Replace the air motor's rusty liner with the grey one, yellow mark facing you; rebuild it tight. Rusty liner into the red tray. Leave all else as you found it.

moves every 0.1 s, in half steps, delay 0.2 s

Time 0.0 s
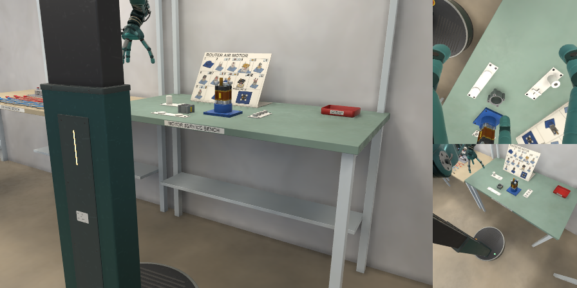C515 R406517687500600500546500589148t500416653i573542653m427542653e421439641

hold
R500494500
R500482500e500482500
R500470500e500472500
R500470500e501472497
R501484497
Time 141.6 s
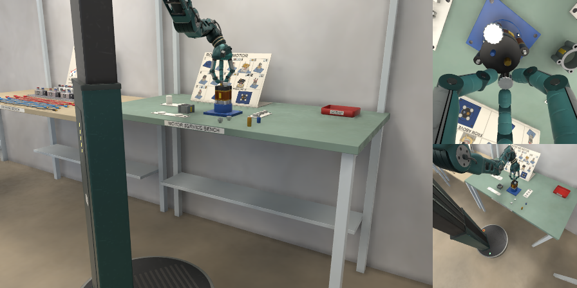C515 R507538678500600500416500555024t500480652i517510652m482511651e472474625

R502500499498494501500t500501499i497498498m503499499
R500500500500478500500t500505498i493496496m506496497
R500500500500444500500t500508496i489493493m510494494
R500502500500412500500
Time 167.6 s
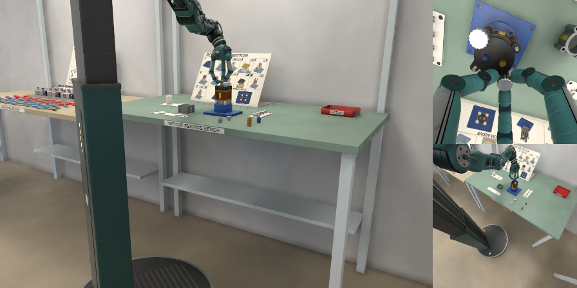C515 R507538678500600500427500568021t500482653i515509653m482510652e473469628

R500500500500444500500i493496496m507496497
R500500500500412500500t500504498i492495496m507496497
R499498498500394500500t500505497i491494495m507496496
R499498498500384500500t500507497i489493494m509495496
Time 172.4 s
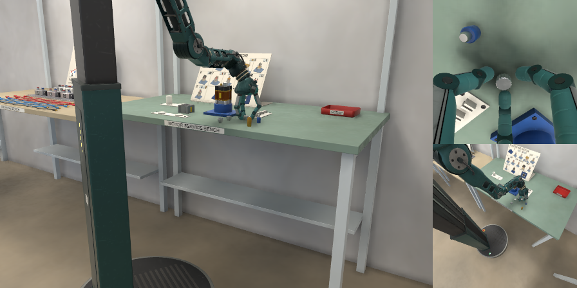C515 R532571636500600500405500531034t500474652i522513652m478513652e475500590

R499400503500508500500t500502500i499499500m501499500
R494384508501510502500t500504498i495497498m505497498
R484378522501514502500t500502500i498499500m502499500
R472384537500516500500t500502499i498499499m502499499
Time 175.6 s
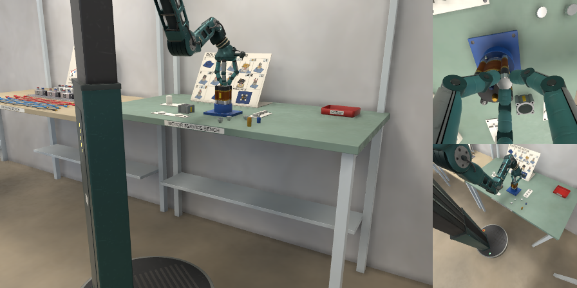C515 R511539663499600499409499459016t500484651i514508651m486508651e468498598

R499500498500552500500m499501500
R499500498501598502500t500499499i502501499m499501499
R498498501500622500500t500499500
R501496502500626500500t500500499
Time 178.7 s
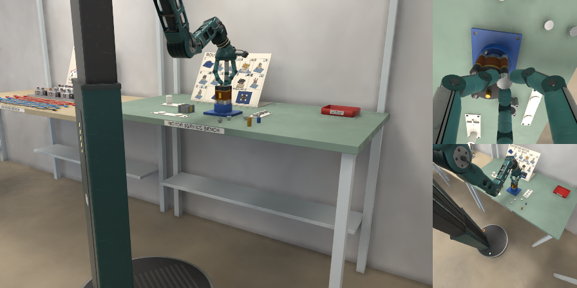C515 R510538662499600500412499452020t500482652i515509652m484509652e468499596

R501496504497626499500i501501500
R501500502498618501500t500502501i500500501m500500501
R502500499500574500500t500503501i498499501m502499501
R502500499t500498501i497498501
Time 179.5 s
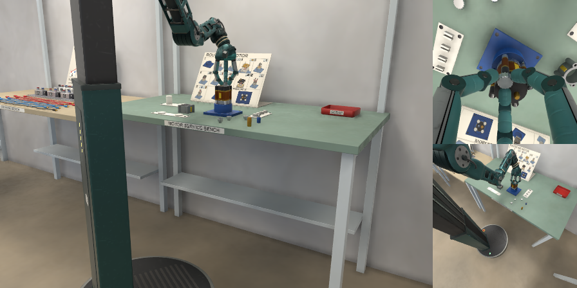C515 R511538663500600500416500555020t500482653i516509653m484509652e472488611

R500500500500378500500m509495495
R500500500500374500500t500509496i490494495m510494495
R500500500502374499500t500511495i488493493m511493494
R500500500502382499500t500509496i490494495m509495495
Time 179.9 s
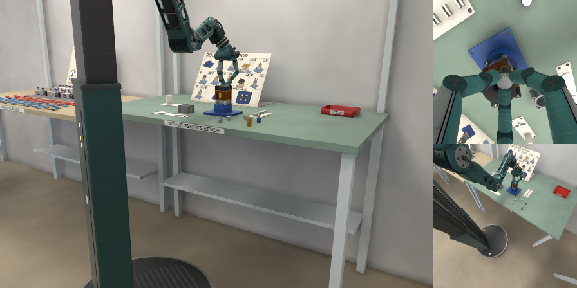C515 R511538663499600500400499490016t500484652i514508651m486508651e469495603

R500498500502430499500t500503499i497498499m503498499
R500500500502488499500t500499500i501500500m499500500
R499500498500552500500t500498500i501501500m499501500
R499500498498598501500t500498500i501501500m499501500
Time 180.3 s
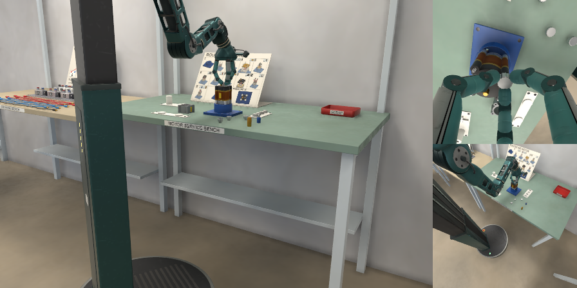C515 R511538663500600500426500433017t500483652i515508652m485509651e469499595

R501498502500622500500t500499500i502501500m499501500
R501496502499626498500
R501498502499628498500
R500500500498618501500t500503500i499499501m501500501
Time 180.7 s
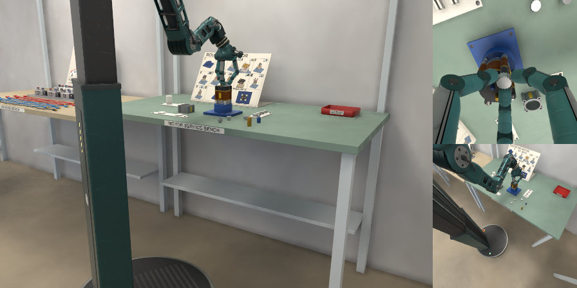C515 R510538663499600500402499482021t500481652i516509652m483510652e468497600

R502500499498574501500i497498501m503499501
R502500499t500501500
R500502500500498500500t500503498i497498498m503498498
R499500498500484500500t500507496i491495494m507496495
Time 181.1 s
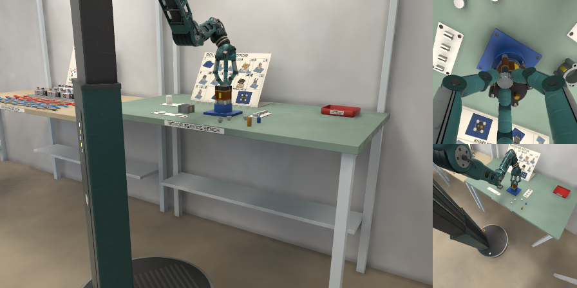C515 R511538663500600500417500556020t500482653i516509653m484509653e472488611

R498502501500444500500t500511495i487492492m512493493
R498500501500402500500t500508497i490494495m509495495
R499498498500378500500
R499500498500374500500t500509496i489494494m510494495
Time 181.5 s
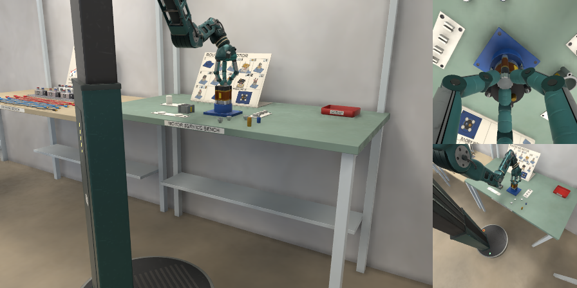C515 R511539663499600500406500534016t500484651i515508652m486508651e471490609

R499500498502372499500t500510495i488493493m512493494
R499498498502380499500t500511495i486492492m513492493
R500498500502422499500
hold
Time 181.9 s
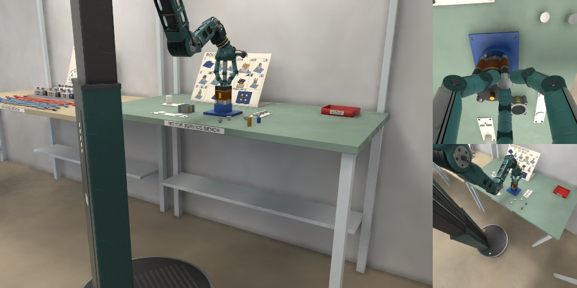C515 R511539663499600499409499459016t500484652i514508652m486508651e468498598

hold
Rt500507497i491495495m508495496
Rt500505498i493496497m506496497
R500498500500506500500t500502499i498498499m502499499
R499500498500518500500t500499500i500500499m499500500
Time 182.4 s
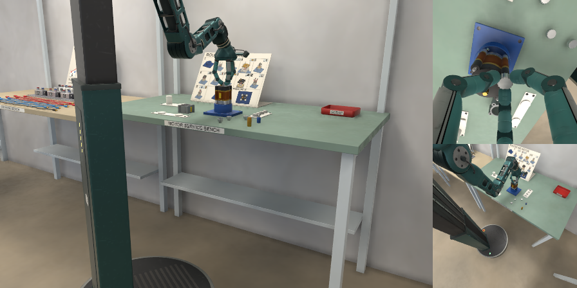C515 R511538663500600500428500430016t500484652i514508652m485508651e469500594

R499500498500558500500i501500500
R499500498500598500500t500498500i501501500m499501500
R499498503500620500500i502501500
R499496503500626500500m499501499
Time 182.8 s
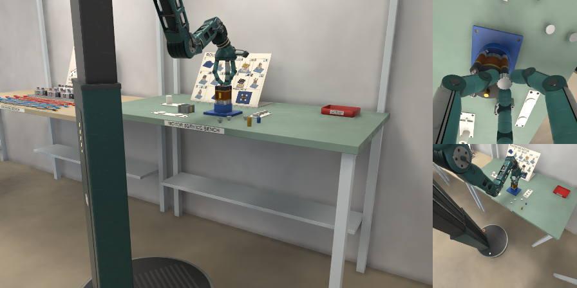C515 R511538662500600500417499444019t500482652i515509651m484509652e468499596

R501496502500628500500
R503500501497618499500t500502500i499499501m501499501
R502502499497574499500t500503500i498499501
R500502500500526500500i497498500m502499501
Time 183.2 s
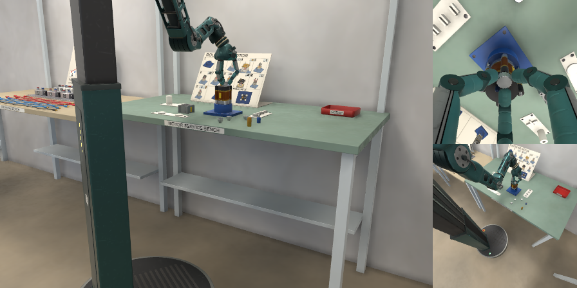C515 R510538663499600501404499527022t500481652i517510652m483510651e470492607

R500502500500498500500i498499499m501499499
R500500500500484500500t500504498i494496497m505497497
R498500501500444500500t500508496i490494494m509495495
R498500501501402502500i490494494m510494495
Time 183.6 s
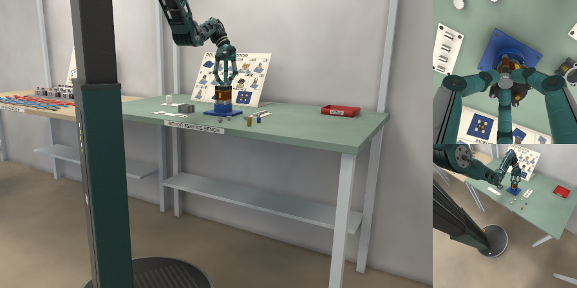C515 R511538663500600501417500556019t500483652i516509653m484509652e472488611

R500500500500378500500t500508497i490494495
R499500498500374500500t500509496i489493494m510494495
R499500498500374500500t500510495i487492493m512493494
R500500500502382499500t500508496i490494495m510494495
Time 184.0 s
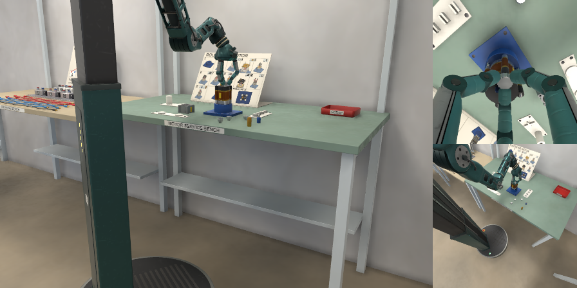C515 R511538663499600500401499513016t500484652i514508651m486508651e469495603

R500498500502428499500t500503499i497498499m503498499
R499498498502486499500t500499500i501500500m499500500
R499500498500552500500t500499500i501501500m499501500
R499500498501598502500t500498500i502501500m499501500
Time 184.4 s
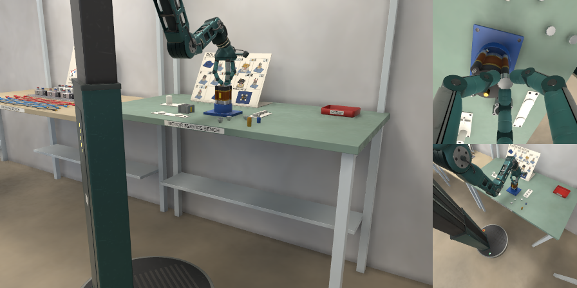C515 R511538663500600500426500433017t500484652i515508652m485508651e469500595

R500498500500622500500i502501500m499501500
R501496502500628500500
R501496502499628498500
R501500502497618499500t500502501i498499501m501499501
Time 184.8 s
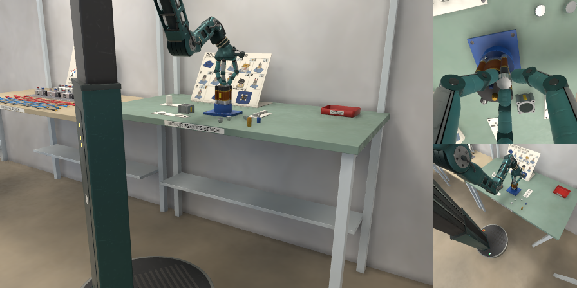C515 R510538662499600500402499482022t500481652i517510652m483510652e468497600

R502502499497574499500t500503501i497498501m503498501
R502502499498526501500t500501500i499500500m499500500
R500502500501498502500t500504497i495497496m505497497
R500500500501484502500t500507496i490494494m508495495
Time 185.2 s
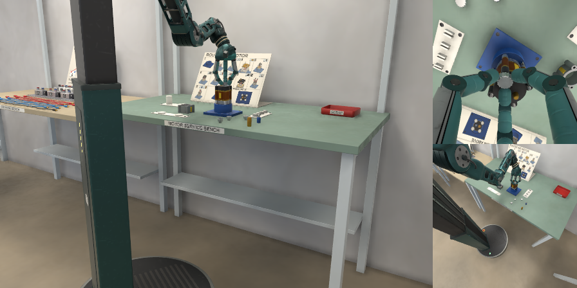C515 R511538663500600500415500553021t500482653i517510653m483510652e471488611

R500500500500446500500t500508496i490494494m510495495
R498500501500402500500t500507497
R498498501500378500500
R499498498502374499500t500508496i489494494m510495495
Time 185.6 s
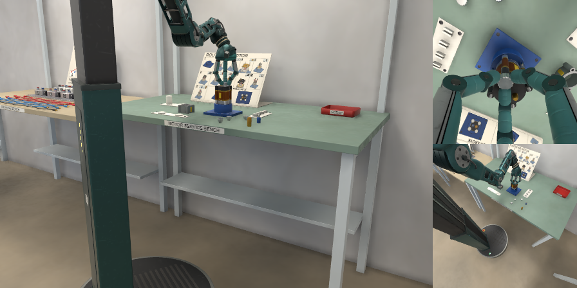C515 R511538663499600500413499550017t500484652i515509652m485509651e471490609

R499498498502374499500t500509496i488493494m511494494
R499498498502382499500t500511495i486492493m513493493
R500498500502422499500
hold
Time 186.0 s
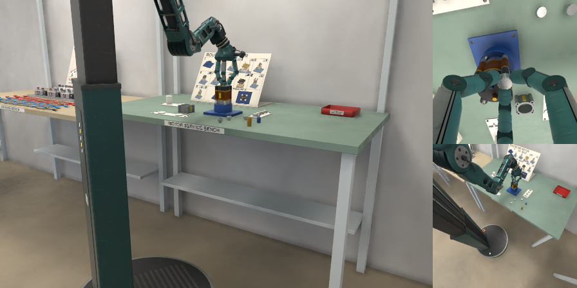C515 R511539663499600499409499458016t500484652i515508651m486508651e468498598

Rt500510495
Rt500506497i491495495m508495496
Rt500505498i493496497m506496497
R500498500500506500500t500502499i498499499m502499499
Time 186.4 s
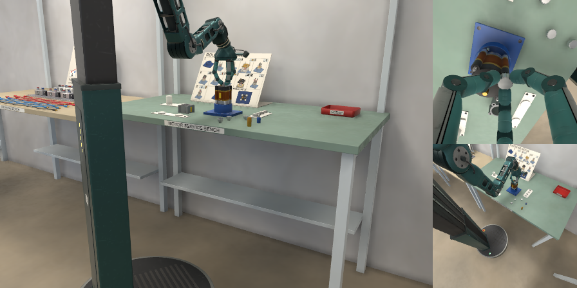C515 R511539663500600500428500430016t500484651i514508651m486508651e469500594

R499498498500518500500t500499500i500500499m499500500
R499500498500558500500i501500500
R499500498500598500500t500498500i501501500m499501500
R499498503500622500500i502501500
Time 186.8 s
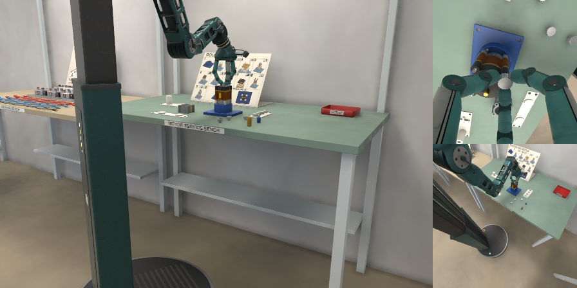C515 R511538663500600500422500437019t500482652i515509651m484509652e469500595

R499496503500626500500
R501496502500626500500
R502500499498618501500t500502501i499500501m501499501
R502502499498574501500t500503500i498499501m503498501
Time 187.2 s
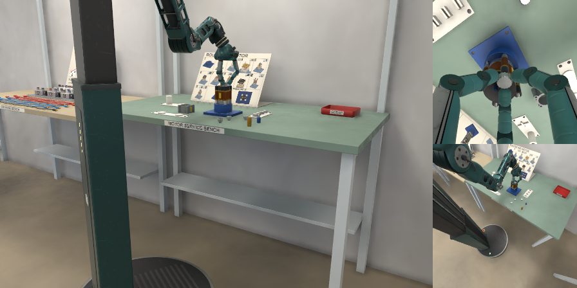C515 R510538663500600501401499516022t500481652i517510651m483510652e469495603

Rt500503500i497498501
R500502500500498500500t500503499i497498499m503498499
R500500500500484500500t500507497i491495495m508495495
R498502501500444500500t500512494i486492491m514492491
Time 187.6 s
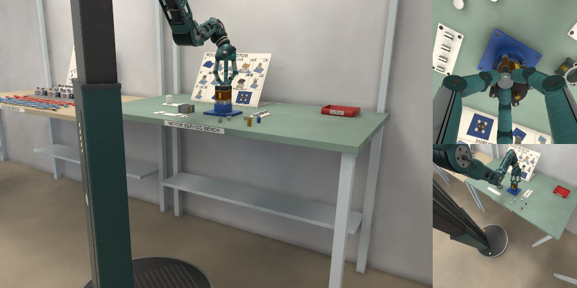C515 R511538663500600501418500557019t500483652i516509653m485509653e472488611

R498500501500402500500i486492492m515492491
R499500498500378500500i486492492
R499500498500374500500t500511494
R499500498500374500500
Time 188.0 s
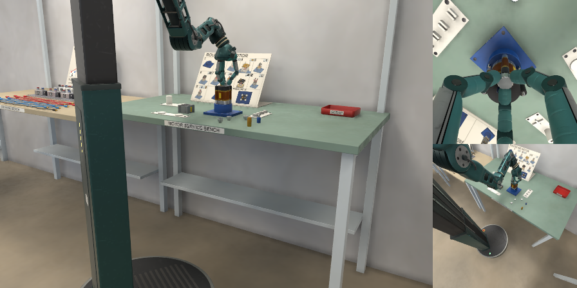C515 R511538663499600500401499513016t500484652i515508651m486508652e470493606

R499498498502382499500t500509496i490494494m511494494
R499498498502428499500t500503499i496498498m504498498
R501498497502486499500t500499500i501500500m499500500
R499500498500552500500t500499500m499501500
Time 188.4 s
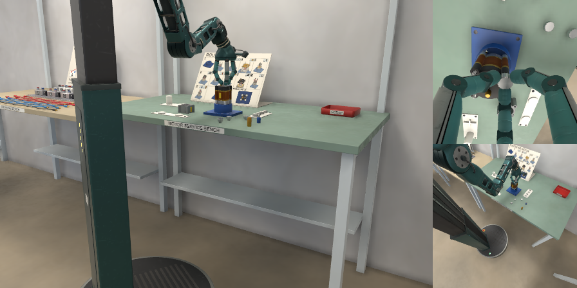C515 R511538663500600499424499435016t500484652i515508651m486508652e469499596

R499500498500598500500t500498500i502501500m499501500
R498498501500622500500t500498500i502501500m499501500
R501496502500626500500t500499499
R501496502500626500500
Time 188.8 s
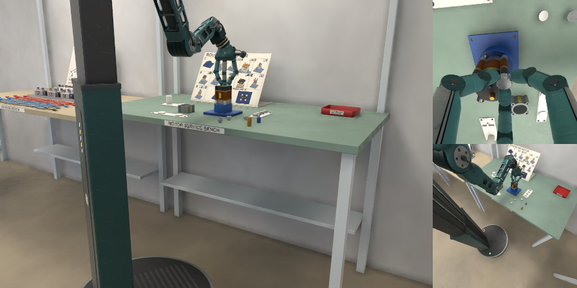C515 R510538662499600500404499472021t500481652i516509652m483510652e468498598

R501500502499618498500t500502501i499499501m502499501
R501502502499574498500t500503501i497498501m503498500
Rt500503501
R500500500498498501500t500504498i495497497m505497497
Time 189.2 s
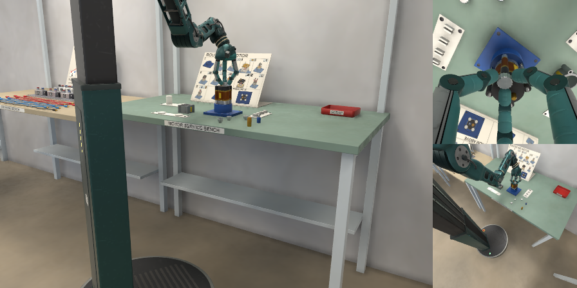C515 R511538663500600500415500553021t500481652i517510652m484509653e471490610

R499500498498484501500t500507496i491495494m509495495
R500502500501444502500t500508496i490494494m511494494
R500500500501402502500
R499498498500378500500i490494495
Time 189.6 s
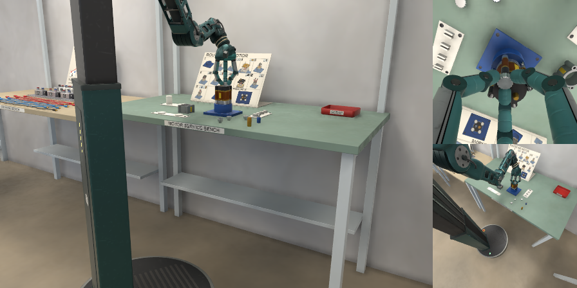C515 R511538663500600500413500550017t500483652i515509652m486508652e471489611

R499500498502374499500t500509496i488493494m511493494
R499500498502374499500t500510495i487492493m513492493
R499498498502382499500t500511494i486492492m515491492
R502498499502424499500
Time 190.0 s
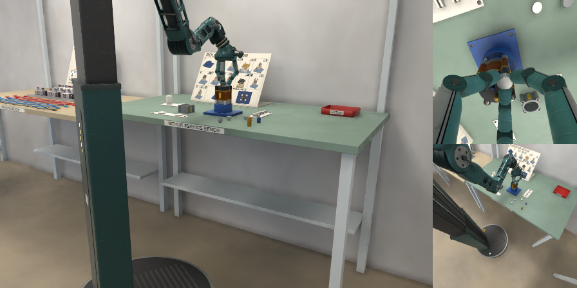C515 R510538663499600499405499469016t500484652i514508652m486508651e468497601

R502498499502468499500
hold
hold
Rt500507497i491494495m510494495
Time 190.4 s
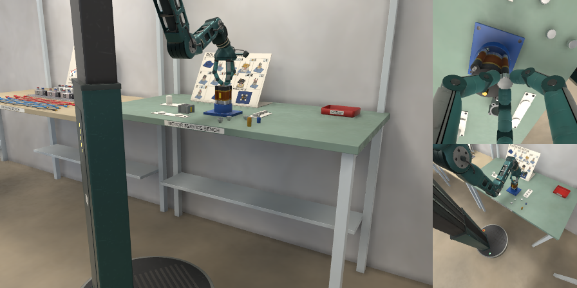C515 R510538663500600500428500430016t500484651i514508651m486508652e469500594

hold
R502498499500504500500t500504499i495497498m505497498
R502500499500508500500t500501500i499500500m501500500
R500500500500536500500t500499500i501500500m500500499
R499500498501580502500t500498499i501501499m499500499
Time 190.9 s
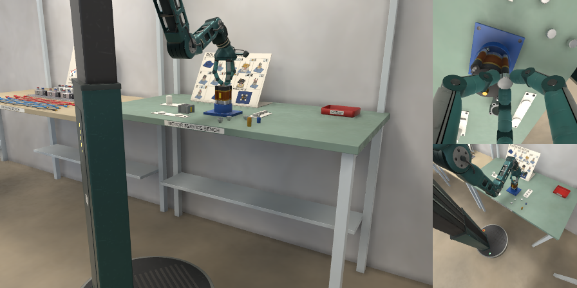C515 R511538663500600500427500431017t500483652i515509652m485508652e469500594

R500500500501614502500t500498499i502501499m499501499
R501496502498624501500i502501500
R499496503497626499500
R499498503497628499500
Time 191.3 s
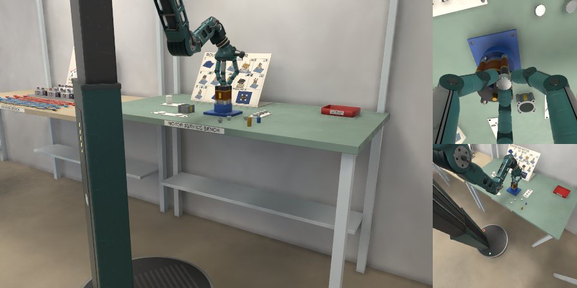C515 R511538662499600501401499483022t500481651i516509651m483510652e468498599

R500502500499600498500t500502501i498499501m502499501
hold
R501502497498508501500t500503501i497498501m503498501
R500500500499494503500t500503499i495497498m504497498
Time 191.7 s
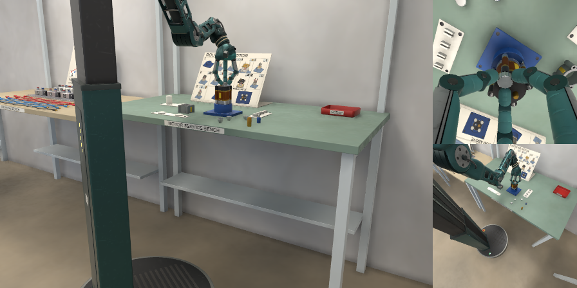C515 R511538663501600500417500556021t500482652i517510652m484509652e471489611

R500502500501466502500t500506496i490494494m510494494
R500502500500422500500t500509495i487493492m513493492
R500500500500388500500
R499498498500376500500i488493493m512493493
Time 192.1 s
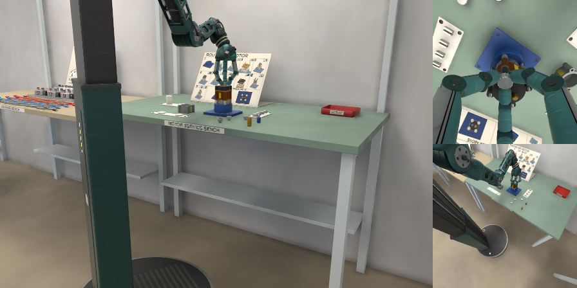C515 R511538663499600500413499549017t500483652i515509652m486508652e471489610

R499498498502374499500t500510495i486492492m513492492
R499500498502372499500
R502498499502404499500t500505498i493496497m507496497
R502498499502456499500t500499500i500500501m500500501
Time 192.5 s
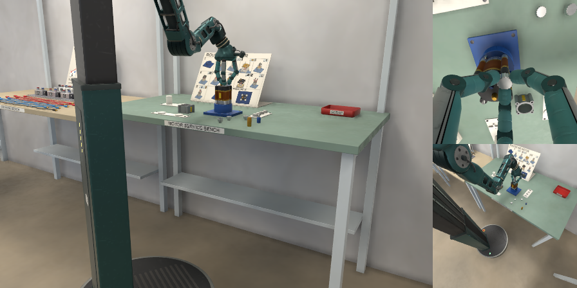C515 R510539663499600499409499459016t500484651i514508651m486508651e468497599

R500498500500520500500i501501500m499500500
R499500498501578502500t500498500i501501499m499501499
R500500500500614500500i501501499
R500498500500626500500t500499500
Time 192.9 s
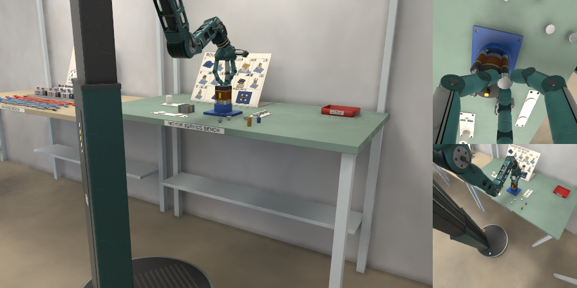C515 R510538663500600500418500443020t500482652i516509652m484509652e469499595

R501496502500626500500
R501498502498626501500
R500500500497600499500t500503501i498499501m498501501
R502502499
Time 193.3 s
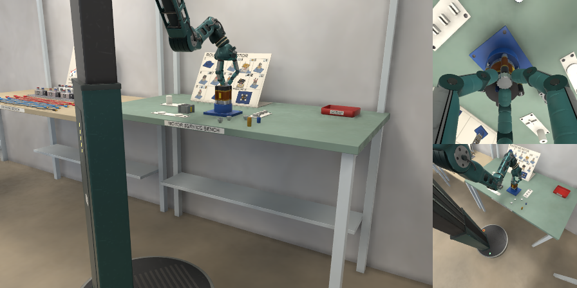C515 R510538663499600501401499516022t500481652i517510652m484509651e469494605

R500502500498508501500t500499500i501500500m499500500
R500500500500494500500t500504498i494496497m506496498
R500500500500468500500t500508496i488493494m512493495
R500502500500422500500t500507497i490494495m509495496
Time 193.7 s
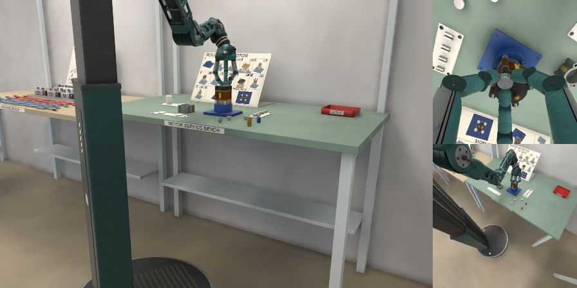C515 R511538663500600500417500555021t500482652i516509652m483510652e472488611

R500500500501386502500t500507497i490494495m509495496
R499500498500374500500t500508496i489494494m510494495
R499500498500374500500t500509496i488493493m511493494
R499500498502374499500t500510495i486492492m513492493
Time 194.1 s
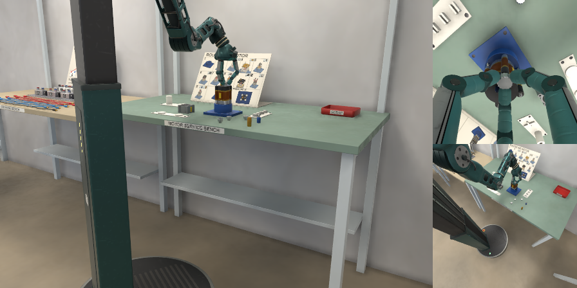C515 R511538663499600500400499502017t500484651i515508652m486508651e469494605

R500500500502400499500t500511495m514492492
R500500500502446499500
hold
Rt500506497i491494495m509495495
